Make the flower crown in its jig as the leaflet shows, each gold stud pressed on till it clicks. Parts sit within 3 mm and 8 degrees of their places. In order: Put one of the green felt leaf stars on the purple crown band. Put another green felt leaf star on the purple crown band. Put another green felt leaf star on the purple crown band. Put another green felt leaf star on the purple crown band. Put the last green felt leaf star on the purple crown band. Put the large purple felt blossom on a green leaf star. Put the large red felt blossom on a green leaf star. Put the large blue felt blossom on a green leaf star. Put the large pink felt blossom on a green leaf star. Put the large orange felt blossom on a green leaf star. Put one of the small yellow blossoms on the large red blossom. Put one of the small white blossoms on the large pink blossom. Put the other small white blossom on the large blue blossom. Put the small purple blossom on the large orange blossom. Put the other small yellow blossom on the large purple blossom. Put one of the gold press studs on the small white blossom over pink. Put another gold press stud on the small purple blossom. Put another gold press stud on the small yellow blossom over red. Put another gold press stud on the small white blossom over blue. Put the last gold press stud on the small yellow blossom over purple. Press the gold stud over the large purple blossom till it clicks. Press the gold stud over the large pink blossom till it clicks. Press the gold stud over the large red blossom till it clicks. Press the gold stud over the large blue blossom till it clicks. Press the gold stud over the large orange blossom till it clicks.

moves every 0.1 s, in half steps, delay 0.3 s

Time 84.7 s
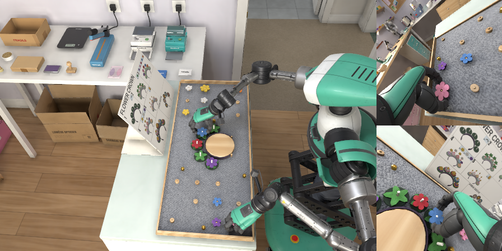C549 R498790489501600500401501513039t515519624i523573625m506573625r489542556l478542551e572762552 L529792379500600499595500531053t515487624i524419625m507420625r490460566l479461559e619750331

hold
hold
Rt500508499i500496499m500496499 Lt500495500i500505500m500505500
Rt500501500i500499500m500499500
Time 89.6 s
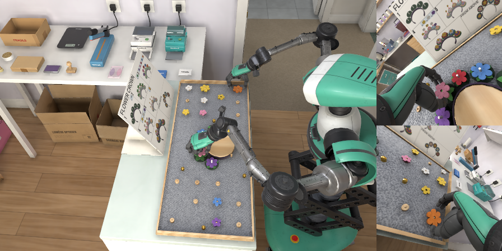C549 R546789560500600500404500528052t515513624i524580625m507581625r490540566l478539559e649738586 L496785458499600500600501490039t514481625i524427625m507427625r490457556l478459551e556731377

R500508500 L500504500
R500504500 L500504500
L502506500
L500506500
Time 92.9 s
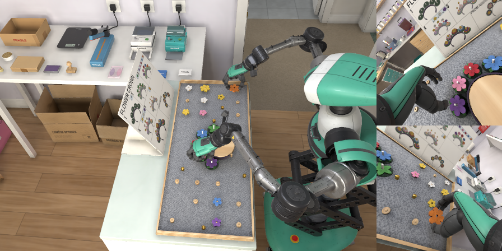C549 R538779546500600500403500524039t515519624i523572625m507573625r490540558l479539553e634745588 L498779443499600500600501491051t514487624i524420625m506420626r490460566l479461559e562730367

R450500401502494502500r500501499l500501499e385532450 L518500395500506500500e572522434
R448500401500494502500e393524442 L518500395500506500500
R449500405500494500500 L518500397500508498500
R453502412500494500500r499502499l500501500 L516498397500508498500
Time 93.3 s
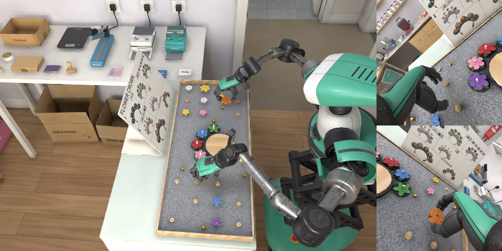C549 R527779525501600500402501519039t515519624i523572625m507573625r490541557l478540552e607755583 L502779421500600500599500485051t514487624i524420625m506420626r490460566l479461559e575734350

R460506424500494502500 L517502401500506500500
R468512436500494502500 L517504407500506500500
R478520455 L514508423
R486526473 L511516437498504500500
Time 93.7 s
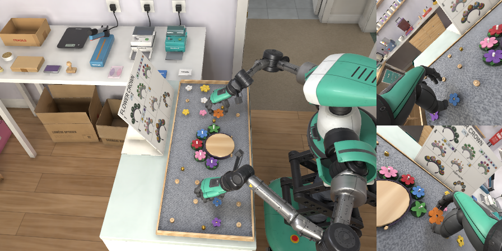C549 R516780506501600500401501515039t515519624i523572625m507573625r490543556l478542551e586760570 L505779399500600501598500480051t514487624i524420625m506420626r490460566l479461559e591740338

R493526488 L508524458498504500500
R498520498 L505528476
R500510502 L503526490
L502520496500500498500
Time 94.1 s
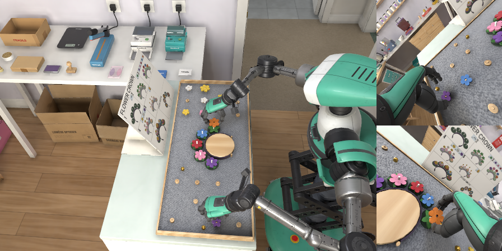C549 R511784497501600500401501513039t515519624i523572625m507573625r489543556l478542551e579762562 L508782383500600500597500476051t514487624i524420625m506420626r490460566l479461559e603744334

R502500500 L500510500
hold
L500500500
hold
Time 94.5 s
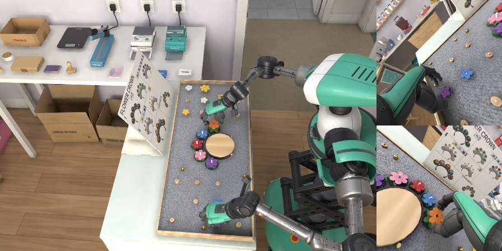C549 R511786497500600500401500513039t515519624i523572625m507573625r489543556l478542551e580763562 L509787381500600500597500476051t514487624i524420625m506420626r490460566l479461559e606746333

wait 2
R500500500
R500502502
R500504502
R500504500
R500504500
R500504500
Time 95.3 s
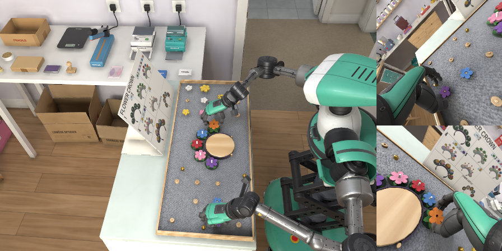C549 R511787497500600500401500513039t515519624i523572625m507573625r489543556l478542551e580763562 L508787381501600500597500476051t514487624i524420625m506420626r490460566l479461559e606746333

R500504500
R500506500
R500508500500502500500
R500508500
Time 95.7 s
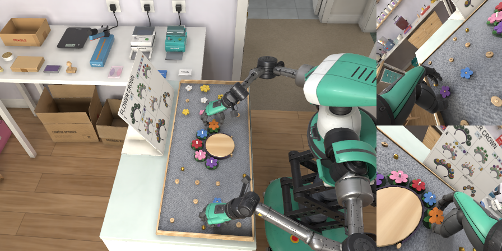C549 R511788497500600500401500513039t515519624i523572625m507573625r489543556l478542551e580764562 L508787381501600500597500476051t514487624i524420625m506420626r490460566l479461559e606746333

R502508500500504500500
R502508500500506500500
R500508500
R500508500500504500500
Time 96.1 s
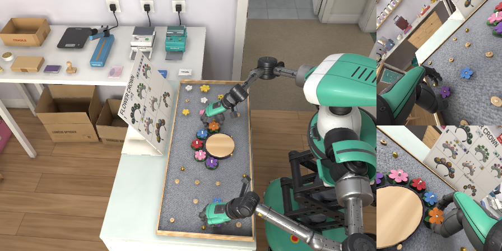C549 R511789497500600500401500514039t515519624i523572625m507573625r489543556l478542551e580764562 L508787381500600500597500476051t514487624i524420625m506420626r490460566l479461559e606746333

hold
hold
hold
Rt500510499i500496499m499495499
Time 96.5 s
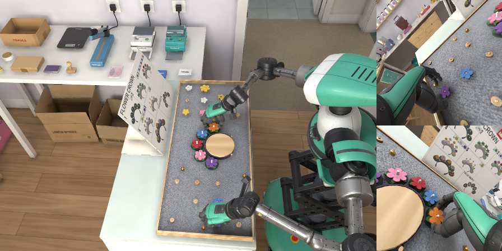C549 R511791497500600500402500518039t515519624i523572625m507573625r489543556l478542551e580765562 L508787381501600500597500476051t514487624i524420625m506420626r490460566l479461559e606746333

Rt500502500i500499500m500499500
Rt500499500i500501500m500501500
Rt500499500i500502500m500502500
Rt500499500i500502500m500502500
Rt500498500i500503500m500502500
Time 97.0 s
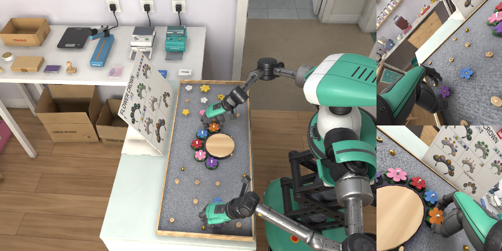C549 R511791497500600500402500518040t514518624i523573625m506574625r489543556l478542551e580765562 L508787381500600500597500476051t514487624i524420625m506420626r490460566l479461559e606746333

Rt501495500i500506500m500504500r500499502l500499501
Rt501497500i500505500m500504500r501496504l501498505
Rr500499505l501499503
Rr500499503l501499505
R500496500r500501504l501499504
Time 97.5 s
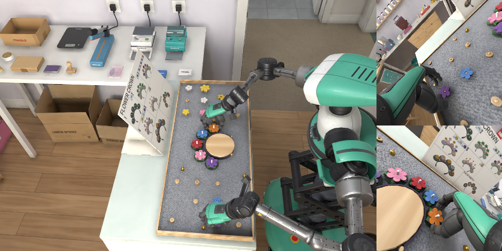C549 R511791497500600500402500518047t514515624i524577626m506577625r490543556l478542551e580765562 L508787381501600500597500476051t514487624i524420625m506420626r490460566l479461559e606746333

R500484500e498488502
R496470504500498500500r500500503l500499502e496480502
R487452513500492500500r500500502
R469446526500484500500l500500501
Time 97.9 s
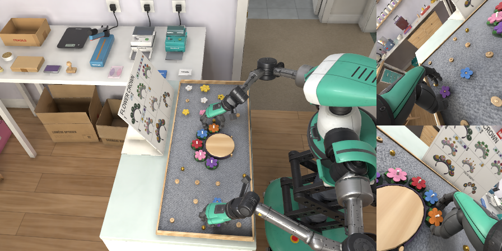C549 R511791497500600500402500518051t515514624i524580625m506580625r490541562l479540557e580765562 L508787381500600500597500476051t514487624i524420625m506420626r490460566l479461559e606746333

R446456543500478500500r500499501
R429472558500474500500r500499501
R421486564498474502500
R421496564498474502500
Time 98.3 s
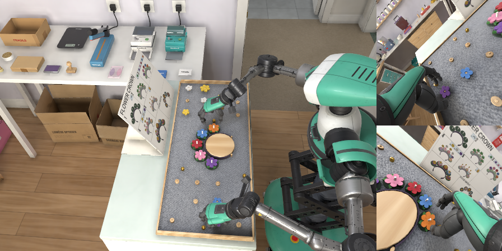C549 R508782500500600500401500512051t515514624i524580625m506580625r490541565l478539559e579761562 L508787381500600500597500476051t514487624i524420625m506420626r490460566l479461559e606746333

R427504560500476502500
R435510552500478502500
R446520543500480502500
R460528532500484502500
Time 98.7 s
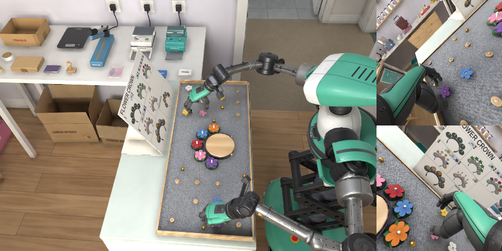C549 R492779513501600500400501493051t515514624i524580625m506580625r490540566l478539559e579759563 L508787381500600500597500476051t514487624i524420625m506420626r490460566l479461559e606746333

R475532519500490502500e500506498
R488530509500494502500e502506502
R496522502
R500516502
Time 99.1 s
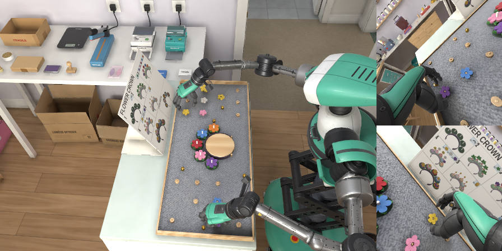C549 R481783522501600500402501478051t515514624i524580625m506580625r490540566l478539559e577759560 L508787381500600500597500476051t514487624i524420625m506420626r490460566l479461559e606746333

hold
hold
hold
hold
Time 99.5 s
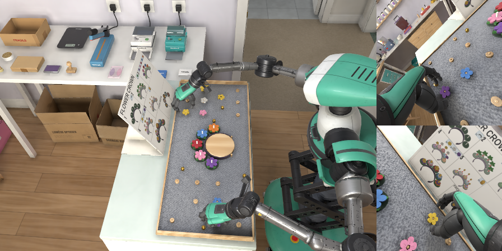C549 R479788524500600500403500475051t515514624i524580625m506580625r490540566l478539559e578761561 L508787381500600500597500476051t514487624i524420625m506420626r490460566l479461559e606746333

hold
R500500500
R502504500
R502510500498502500500
R500512500
R500510500500500500500
R502510500
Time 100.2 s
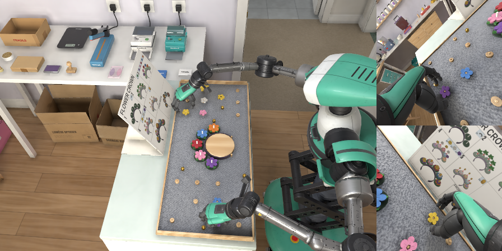C549 R479788524500600500403500475051t515514624i524580625m506580625r490540566l478539559e578761561 L508787381500600500597500476051t514487624i524420625m506420626r490460566l479461559e606746333

R502510500
R500512500
R500510500
hold
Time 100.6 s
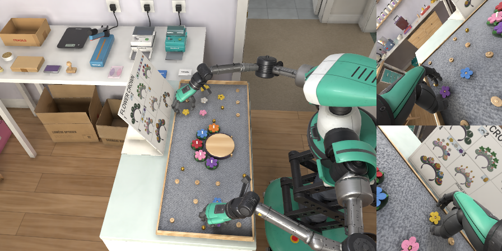C549 R480791524500600500403500476051t515514624i524580625m506580625r490540566l478539559e578762561 L508787381501600500597500476051t514487624i524420625m506420626r490460566l479461559e606746333

hold
hold
hold
hold
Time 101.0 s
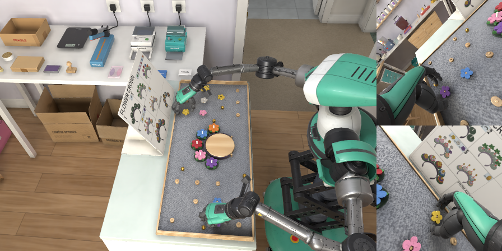C549 R480793524500600500403500476051t515514624i524580625m506580625r490540566l478539559e579763561 L508787381500600500597500476051t514487624i524420625m506420626r490460566l479461559e606746333

Rt500504500i500496500m500496500
Rt500505500i500495500m500495500
Rt500505500i500495500m500495500
Rt500504500i500495500m500495500
Rt500504500i500495500m500495500
Rt500504500i500495500m500495500
Rt500504500i500495500m500495500
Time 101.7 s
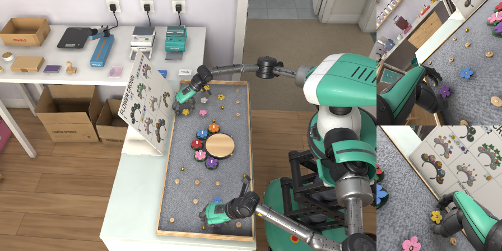C549 R480793524500600500403500476043t515518624i524575626m506575625r490540566l478539559e579763561 L508787381500600500597500476051t514487624i524420625m506420626r490460566l479461559e606746333

Rt500504500i500495500m500495500
Rt500504500i500495500m500495500
Rt500505500i500494500m500495500
Rt499500500i500494500m500499500
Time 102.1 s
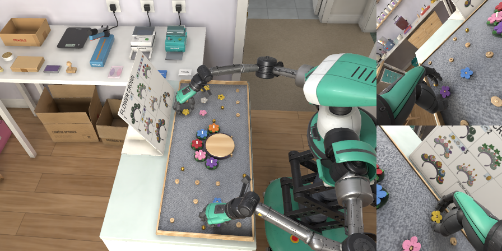C549 R480793524500600500403500476032t515522624i524569626m506569626r490540566l478539559e579763561 L508787381501600500597500476051t514487624i524420625m506420626r490460566l479461559e606746333

Rt500505499i500498499m500498499
Rt501511497i499497498m500496498r500500498l501500498
Rt502517496i499495498m500493497r500500497
R500496500i499494498r500500497l501500497
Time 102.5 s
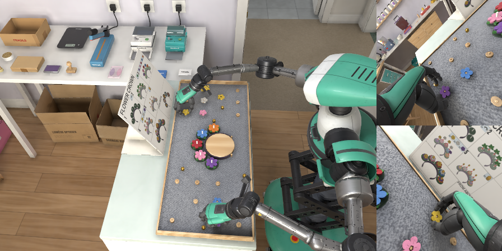C549 R480793524500600500403500476026t515523625i524564626m506565626r490540566l478539559e579763561 L508787381500600500597500476051t514487624i524420625m506420626r490460566l479461559e606746333

R500482500i499493498m500493497r500500497
R502462494500496500500r500500497l501500498
R509440473500486500500r500500497l500500498
R515436447500476500500
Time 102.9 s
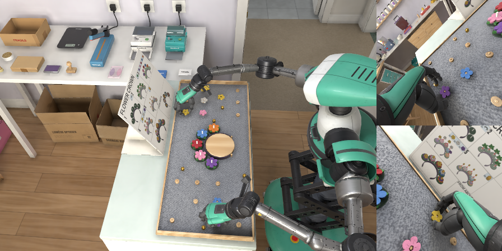C549 R480793524500600500403500476024t515526624i524564625m506565625r490540563l479539557e579763561 L508787381501600500597500476051t514487624i524420625m506420626r490460566l479461559e606746333

R521450417500468500500r500501497l500500498
R526474398500466500500e478490473
R530490390500466500500r500501498l500501498
R530498390500468500500
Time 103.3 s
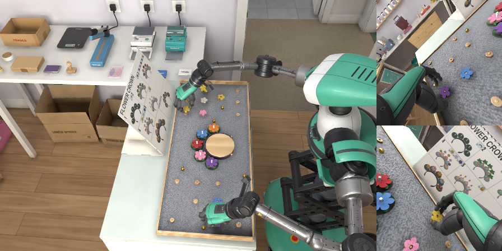C549 R481782518500600500406500467024t516526624i524564625m507565625r490540560l479539555e576759559 L508787381500600500597500476051t514487624i524420625m506420626r490460566l479461559e606746333

R528502394500468500500r499501499
R527504402500470500500r499501499l500501499
R522510419500476500500
R517516437500480500500
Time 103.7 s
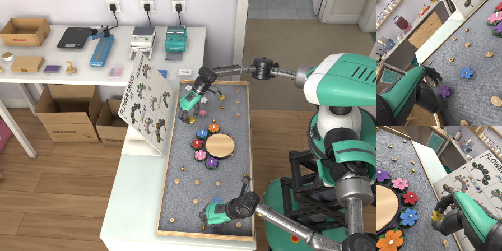C549 R486779495500600500417500445024t516526624i524564625m507565625r490541557l479540552e572758553 L508787381501600500597500476051t514487624i524420625m506420626r490460566l479461559e606746333

R512524457500486500500r500501499l500501499
R507526476498492500500
R503522490498496500500
R502516498
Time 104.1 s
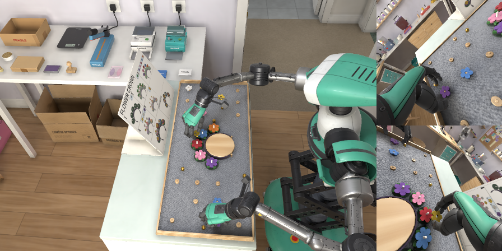C549 R491781477500600500429500430024t516526624i524564625m507565625r490542557l478541552e568760545 L508787381501600500597499476051t514487624i524420625m506420626r490460566l479461559e606746333

R500508502
R500502502
hold
hold
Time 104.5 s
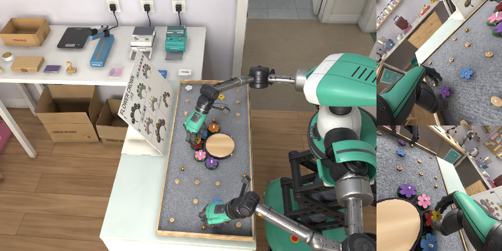C549 R492786474500600500432500427024t516526624i524564625m507565625r490543556l478542551e568763544 L508787381501600500597500476051t514487624i524420625m506420626r490460566l479461559e606746333

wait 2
R500500502
R500502502
R500504500e500496504
R500506500
R500504500
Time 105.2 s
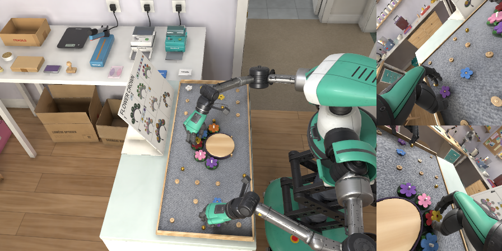C549 R492786474500600500432500427024t516526624i524564625m507565625r490543556l478542551e568763544 L508787381501600500597500476051t514487624i524420625m506420626r490460566l479461559e606746333

R502504500
R502504500
R500506500
R500506500
